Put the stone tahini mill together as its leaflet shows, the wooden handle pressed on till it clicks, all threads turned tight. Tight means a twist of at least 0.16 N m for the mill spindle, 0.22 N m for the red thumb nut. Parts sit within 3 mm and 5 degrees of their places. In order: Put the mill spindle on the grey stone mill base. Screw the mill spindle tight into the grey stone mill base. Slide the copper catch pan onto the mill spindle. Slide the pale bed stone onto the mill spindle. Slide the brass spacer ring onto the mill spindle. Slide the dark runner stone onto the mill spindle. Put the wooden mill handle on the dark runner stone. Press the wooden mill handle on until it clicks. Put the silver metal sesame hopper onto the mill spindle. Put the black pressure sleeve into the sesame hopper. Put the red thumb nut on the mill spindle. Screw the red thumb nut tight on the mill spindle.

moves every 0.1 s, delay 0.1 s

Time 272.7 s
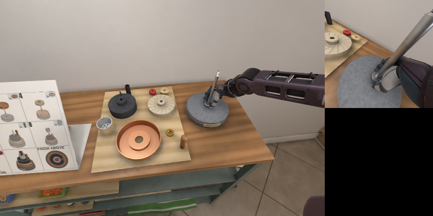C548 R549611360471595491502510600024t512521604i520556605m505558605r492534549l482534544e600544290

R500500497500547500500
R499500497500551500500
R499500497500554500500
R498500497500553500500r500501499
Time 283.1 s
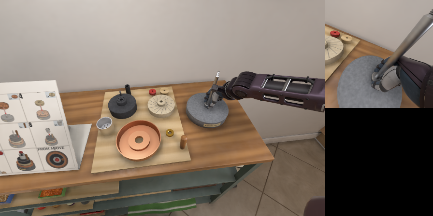C548 R549611360470595499523508597024t512521605i521556606m505558605r492534549l482533545e599545290

R499500497500552500500
R499500497500551500500e475502525
R498500497500547500500
R497500497500545499500
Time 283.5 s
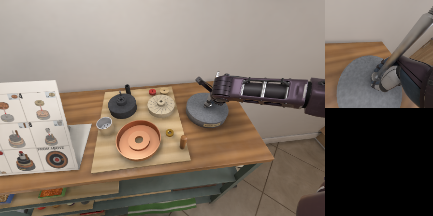C548 R549611360476595519580508559023t512520605i521555605m505557605r492534548l482534544e591546298

R497501497499544499500e454468531
R497500497499541499500m500492498r499501499l500501499e450460528
R498499498500536499500i498493498m500493498e455471521
R498499498500524500500t501506499i499497499m500496499e470484512
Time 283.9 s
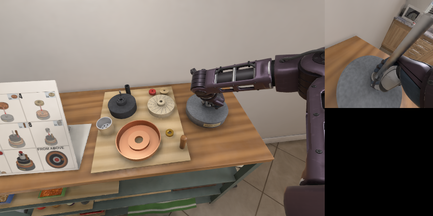C548 R549611360492595529600507506023t512521605i521555605m505557605r491535547l482534543e573535309

Rt500499500i500501500m500500499r501499501l500499501
Rt500498500i500502500m500502500l500499501e493495502
R499500499500499500500t500496500i500504500m500504500
R499499499500494500500t500493500i500510500m500509501r500500502l500500501
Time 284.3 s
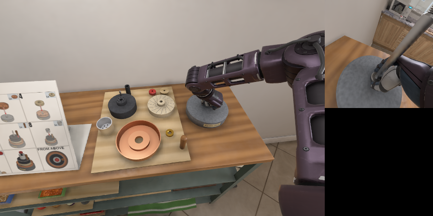C548 R549611360494595529600507497028t512518605i520558606m505559604r492534548l482534544e569532310

R499499499500485500500i500508500m500510501r500500503l501499502
R501500500500474500500t500497500i500505500m500510501r500499503l501499504
R501501500500464500500m500508500r499500505e532503484
R501501500500458500500e543515478
